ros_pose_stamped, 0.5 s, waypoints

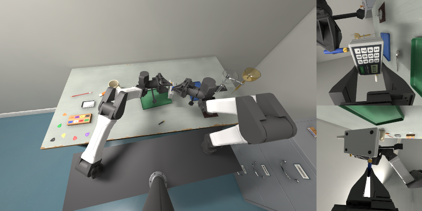R 411 -183 213, 66 74 -9, -75 67 -2, 8. L 474 -180 147, 2 -100 -10, 9 10 -99, 65. Camera 19 -12 729, 49 -9 -87, -18 -98 0
right_pose: {position: {x: 0.4107, y: -0.1833, z: 0.2128}, orientation: {x: -0.307, y: 0.670, z: 0.271, w: 0.620}}
right_gripper: {position: 0.0081}
left_pose: {position: {x: 0.4743, y: -0.1805, z: 0.1470}, orientation: {x: 0.027, y: 0.740, z: -0.671, w: 0.040}}
left_gripper: {position: 0.0645}

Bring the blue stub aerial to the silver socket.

right_pose: {position: {x: 0.4127, y: -0.1822, z: 0.2125}, orientation: {x: -0.252, y: 0.689, z: 0.236, w: 0.637}}
right_gripper: {position: 0.0000}
left_pose: {position: {x: 0.4773, y: -0.1792, z: 0.1468}, orientation: {x: 0.023, y: 0.741, z: -0.670, w: 0.044}}
left_gripper: {position: 0.0545}
